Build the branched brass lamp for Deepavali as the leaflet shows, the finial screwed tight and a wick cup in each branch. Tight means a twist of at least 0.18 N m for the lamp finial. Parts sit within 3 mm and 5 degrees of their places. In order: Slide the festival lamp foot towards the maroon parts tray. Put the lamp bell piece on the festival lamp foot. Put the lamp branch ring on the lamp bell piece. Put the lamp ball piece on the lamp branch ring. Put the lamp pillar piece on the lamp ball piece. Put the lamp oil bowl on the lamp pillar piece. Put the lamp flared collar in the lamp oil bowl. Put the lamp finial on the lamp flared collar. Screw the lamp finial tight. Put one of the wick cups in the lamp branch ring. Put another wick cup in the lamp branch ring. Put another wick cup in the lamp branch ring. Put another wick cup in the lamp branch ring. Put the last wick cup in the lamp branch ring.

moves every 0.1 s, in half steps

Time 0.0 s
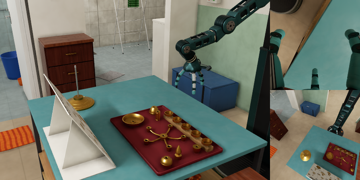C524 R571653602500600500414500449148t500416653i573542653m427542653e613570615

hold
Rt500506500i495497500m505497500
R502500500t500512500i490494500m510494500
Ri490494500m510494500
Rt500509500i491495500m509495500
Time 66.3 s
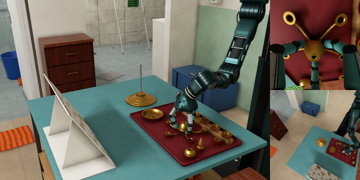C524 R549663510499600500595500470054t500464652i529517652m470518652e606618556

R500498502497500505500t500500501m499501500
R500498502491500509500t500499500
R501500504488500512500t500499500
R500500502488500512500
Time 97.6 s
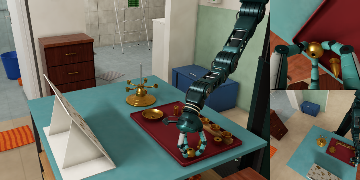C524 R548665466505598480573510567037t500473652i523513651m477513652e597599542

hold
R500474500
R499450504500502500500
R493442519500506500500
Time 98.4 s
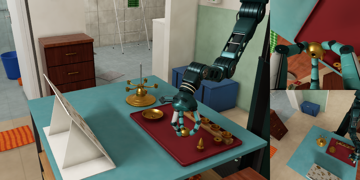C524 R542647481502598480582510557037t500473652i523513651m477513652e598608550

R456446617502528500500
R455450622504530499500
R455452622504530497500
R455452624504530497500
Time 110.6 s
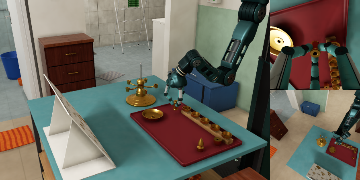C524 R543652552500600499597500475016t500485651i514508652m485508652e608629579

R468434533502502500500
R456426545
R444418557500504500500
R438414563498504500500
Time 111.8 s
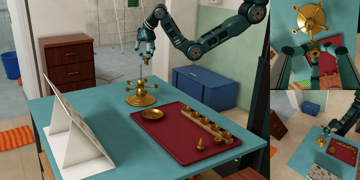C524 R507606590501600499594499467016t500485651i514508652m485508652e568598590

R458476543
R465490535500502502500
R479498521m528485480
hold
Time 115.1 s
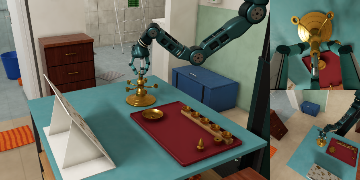C524 R501631596501600499594499465033t500476652i521512652m479512652e573606595

hold
hold
R500480500
R500460500
R500446500
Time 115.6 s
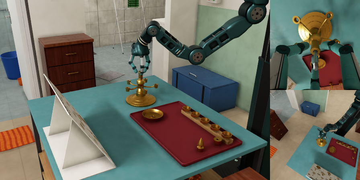C524 R501627596500600499594499465034t500476652i522513652m478513652e572605595

R502444500t500496500i503502500m497502500
R502444498t500490500i508504500m492504500
R501450494t500485500i512507500m488507500
R504466483t500483500i515509500m485509500
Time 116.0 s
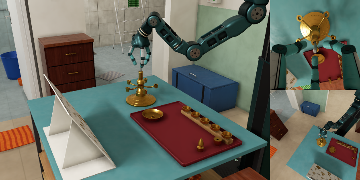C524 R501616596500600499594499465049t500467652i528516652m472516652e568599594

R506484471t500482500i516509500m484509500
R510504456t500482500i517510500m483510500
R513518448t500482500i517510500m483510500
R515532439t500485500i514508500m486508500
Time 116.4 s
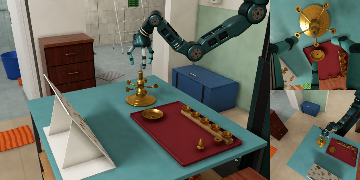C524 R503616588501600499594499465094t500444652i548527653m452527652e569600589

R517540435
R519550433
R520556430
R520560430
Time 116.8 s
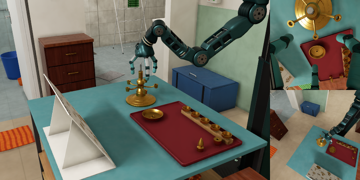C524 R506625574501600499594499465113t500435652i556532653m444532652e575605582

R521562432
R519562435
R519562435
R519562437
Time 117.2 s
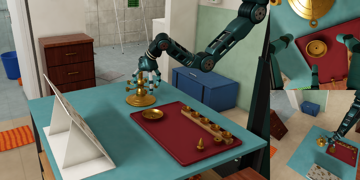C524 R510638560501600499594499465113t500435652i556532653m444532652e581610576

R519560439
R517554447
R512546458
R509540466
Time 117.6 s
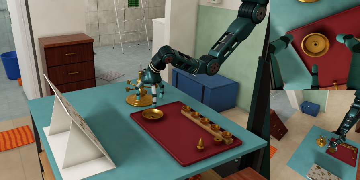C524 R514649549501600499594499465113t500435652i556532653m444532652e585612572

R508538473
R507534477
R507530481
R504518487
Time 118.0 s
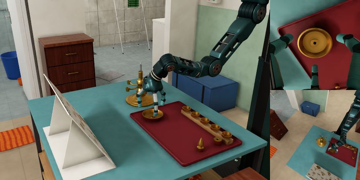C524 R515656544501600499594499465113t500435652i556532653m444532652e587613570

R501508496
hold
hold
R498514500502500502500
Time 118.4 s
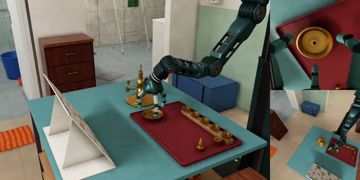C524 R515658543501600499594499465113t500435652i556532653m444532652e587613570

R498528500
R500536500
R500530500
R500518500
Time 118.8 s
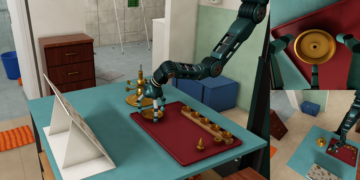C524 R515664543500600500594500465113t500435652i556532653m444532652e588614570

R500506500
hold
Rt500507500i498499500m503498500
Rt500509500i496498500m505497500
Rt500507500
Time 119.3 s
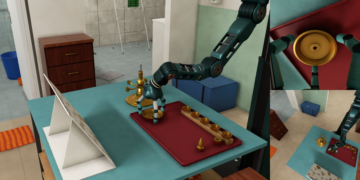C524 R515665543500600500594500465107t500440652i555532653m446531652e588614570

Rt500502500i496498500m505497500
Ri496498500m505497500
Ri496498500m505497500
Rt500501500i496498500m505497500
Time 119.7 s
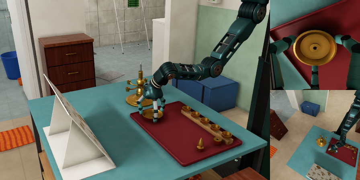C524 R515665543500600500594500465098t500442652i550529653m451528652e588614570

Rt500503500i496498500m501500500
Ri496498500
Rt500501500i497498500m504498500
Rt500505500i491495499m511494499
Rt500511500i485492499m517490499
Rt500512499i484491498m518490498
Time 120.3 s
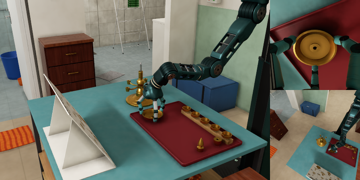C524 R515665543500600500594500465092t500445652i547527652m454527652e588614570

hold
hold
R500478500
R500456502
R495440509
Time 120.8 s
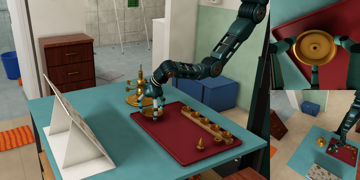C524 R515661543500600500594500465092t500445652i547527652m454527652e588614570

R495436521
R491428536
R487420548
R483410561502500500500
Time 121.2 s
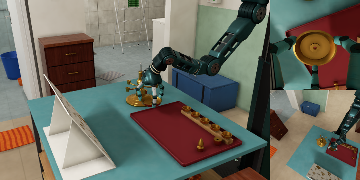C524 R513647550500600500594500465092t500445652i547527652m454527652e585612572

R480404570
R478402574
R479406578
R479406580
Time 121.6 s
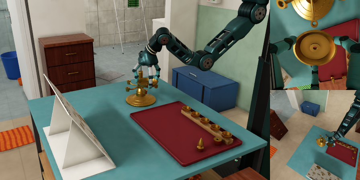C524 R509627565500600501594501465092t500445652i547527652m454527652e577606577

R478408582
R478414584
R478426586
R479446580
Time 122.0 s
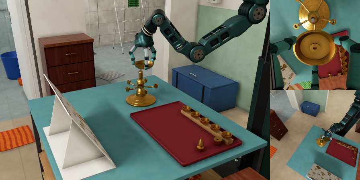C524 R504610582500600501594501465092t500445652i547527652m454527652e569598585

R482468571
R486490559
R490504546
R494506525
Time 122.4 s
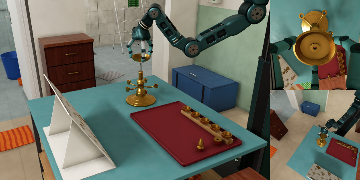C524 R501607595500600501594500465092t500445652i547527652m454527652e566595593

hold
hold
hold
hold
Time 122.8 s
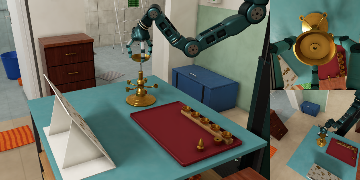C524 R501608596500600501594500465092t500445652i547527652m454527652e566595593

R502508502498500502500
R502520502496498503500
R502530502
R502532500
